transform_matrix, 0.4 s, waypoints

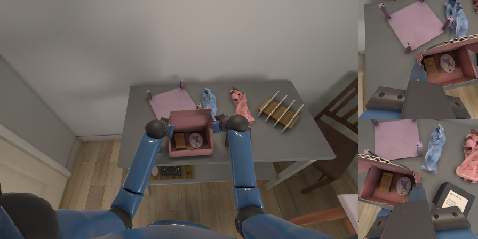R 604 -114 171, 53 24 -82, 52 -85 9, 2. L 560 120 171, 58 -3 -81, -18 -98 -9, 2. Base. Camera 103 8 891, 58 6 -81, 11 -99 0
right matrix: 0.669 0.524 0.527 0.604 0.474 -0.847 0.240 -0.114 0.572 0.089 -0.815 0.171; gripper: 0.002
left matrix: 0.794 -0.184 0.580 0.560 -0.203 -0.979 -0.033 0.120 0.573 -0.092 -0.814 0.171; gripper: 0.002
base: 0.000 0.000 0.000

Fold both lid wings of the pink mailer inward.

right matrix: 0.697 0.293 0.654 0.588 0.240 -0.955 0.172 -0.104 0.675 0.037 -0.737 0.160; gripper: 0.000
left matrix: 0.740 0.075 0.669 0.549 0.030 -0.996 0.079 0.105 0.672 -0.038 -0.740 0.160; gripper: 0.000
